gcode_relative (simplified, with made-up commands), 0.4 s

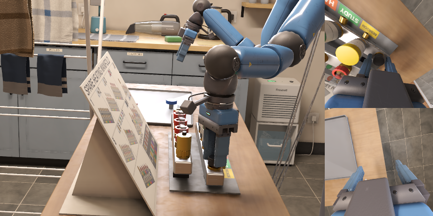R 518 -323 993, 34 0 -94, 0 -100 0, 94. L 454 699 931, -1 0 -100, -43 91 0, 39. Base. Camera 577 1770 1338, 0 -96 -27, -100 -2 5

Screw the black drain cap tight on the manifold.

T2 G91 G1 X0.3 Y0.3 Z-0.6 A0.0 B0.0 C12.6 S39.3
